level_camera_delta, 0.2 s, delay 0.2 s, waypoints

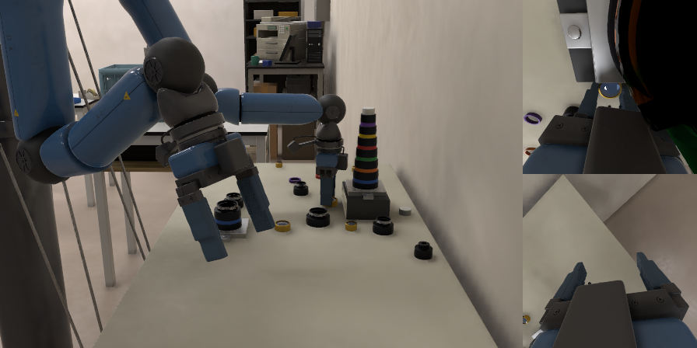R -31 273 620, 35 91 -24, -56 0 -83, 94. L 161 461 1273, 0 100 0, -26 0 -97, 40. Base. Camera 480, 0 30 95, 100 1 0

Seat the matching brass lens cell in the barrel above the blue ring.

R500501500501500500500 L468470479500488500490 B500500500
